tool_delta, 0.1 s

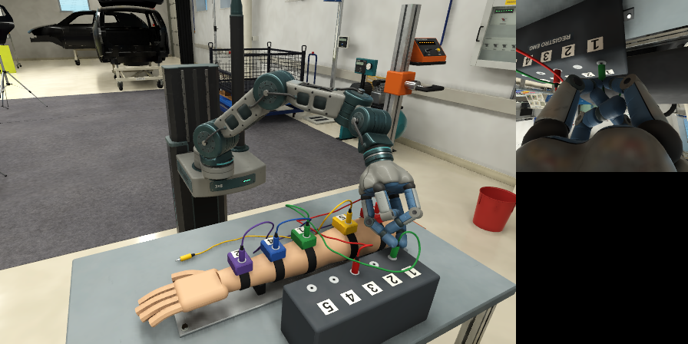R 283 381 518, 10 70 -71, 76 -52 -40, 0, tips 0 -11 158, 15 0 159, 0 -12 130, 24 0 98. Base. Camera 552, 0 42 91, 100 -1 0

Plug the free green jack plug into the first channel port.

R511489516502500499500t500506498i491500496m500494497r500500501 B500500500
